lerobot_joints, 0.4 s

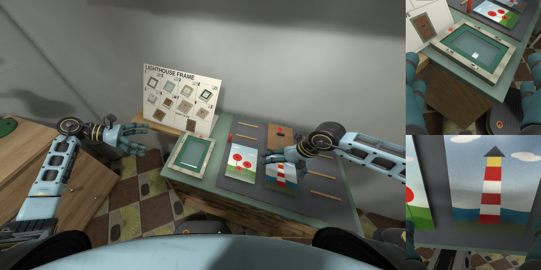R joints 45 89 -66 125 -99 69 -35, 356 -331 74, 3 10 -99, -31 -94 -10, 112, tips 19 -78 124, 19 78 124, -19 78 124, -19 -78 124. L joints 5 40 6 97 -76 89 -154, 444 237 152, 12 -89 -43, -97 -20 16, 112, tips 19 66 131, 19 -66 131, -19 -66 131, -19 66 131. Torso joints 762. Base. Camera 127 -1 603, 60 -1 -80, -1 -100 0
{"right_j1.pos": 45.3, "right_j2.pos": 88.7, "right_j3.pos": -66.0, "right_j4.pos": 125.0, "right_j5.pos": -99.5, "right_j6.pos": 68.7, "right_j7.pos": -34.8, "right_grip.pos": 100, "right_thumb_x.pos": 18.7, "right_thumb_y.pos": -78.0, "right_thumb_z.pos": 123.6, "right_index_x.pos": 18.6, "right_index_y.pos": 78.2, "right_index_z.pos": 124.1, "right_middle_x.pos": -18.6, "right_middle_y.pos": 78.2, "right_middle_z.pos": 124.0, "right_ring_x.pos": -18.6, "right_ring_y.pos": -78.1, "right_ring_z.pos": 123.7, "left_j1.pos": 4.9, "left_j2.pos": 40.4, "left_j3.pos": 5.7, "left_j4.pos": 96.9, "left_j5.pos": -76.0, "left_j6.pos": 89.2, "left_j7.pos": -154.2, "left_grip.pos": 100, "left_thumb_x.pos": 18.6, "left_thumb_y.pos": 66.1, "left_thumb_z.pos": 131.0, "left_index_x.pos": 18.6, "left_index_y.pos": -66.1, "left_index_z.pos": 131.0, "left_middle_x.pos": -18.6, "left_middle_y.pos": -66.1, "left_middle_z.pos": 131.0, "left_ring_x.pos": -18.6, "left_ring_y.pos": 66.1, "left_ring_z.pos": 131.0, "t1.pos": 761.9, "forward.pos": 0.0, "left.pos": 0.0, "turn_left.pos": 0.0}

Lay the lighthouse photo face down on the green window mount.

{"right_j1.pos": 42.9, "right_j2.pos": 88.4, "right_j3.pos": -68.0, "right_j4.pos": 125.6, "right_j5.pos": -106.2, "right_j6.pos": 70.6, "right_j7.pos": -31.9, "right_grip.pos": 100, "right_thumb_x.pos": 18.7, "right_thumb_y.pos": -78.0, "right_thumb_z.pos": 124.1, "right_index_x.pos": 18.6, "right_index_y.pos": 78.3, "right_index_z.pos": 124.0, "right_middle_x.pos": -18.6, "right_middle_y.pos": 78.3, "right_middle_z.pos": 123.9, "right_ring_x.pos": -18.6, "right_ring_y.pos": -77.6, "right_ring_z.pos": 124.1, "left_j1.pos": 4.9, "left_j2.pos": 40.4, "left_j3.pos": 5.7, "left_j4.pos": 96.9, "left_j5.pos": -76.0, "left_j6.pos": 89.2, "left_j7.pos": -154.2, "left_grip.pos": 100, "left_thumb_x.pos": 18.6, "left_thumb_y.pos": 66.1, "left_thumb_z.pos": 131.0, "left_index_x.pos": 18.6, "left_index_y.pos": -66.2, "left_index_z.pos": 131.0, "left_middle_x.pos": -18.6, "left_middle_y.pos": -66.2, "left_middle_z.pos": 131.0, "left_ring_x.pos": -18.6, "left_ring_y.pos": 66.2, "left_ring_z.pos": 131.0, "t1.pos": 761.9, "forward.pos": 0.1, "left.pos": 0.0, "turn_left.pos": 0.0}
